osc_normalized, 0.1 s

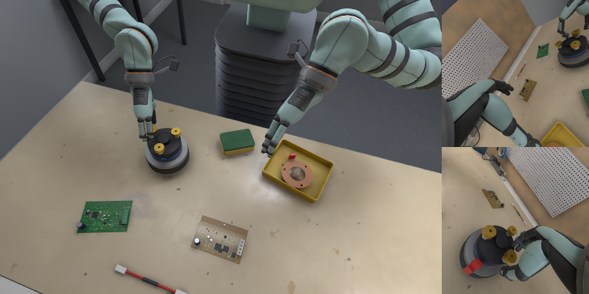R 529 -183 863, 0 0 -100, 95 31 0, 42, tips 12 13 104, 17 67 105, 4 67 106. L 514 131 953, 1 0 -100, -93 35 -1, 81, tips 13 16 100, 18 -95 101, 3 -95 102. Base. Camera 851 103 1353, -54 -17 -82, -32 95 2

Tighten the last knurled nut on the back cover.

[0.000, 0.000, 0.000, 0.000, 0.000, 0.000, -0.09, 0.000, 0.000, 0.000, 0.000, 0.000, 0.000, 0.000, 0.000, 0.000, 0.000, 0.000, 0.000, 0.000, 0.000, 0.000, -1.00, 0.000, 0.000, 0.000, 0.000, 0.000, 0.000, 0.000, 0.000, 0.000, 0.000, 0.000, 0.000]
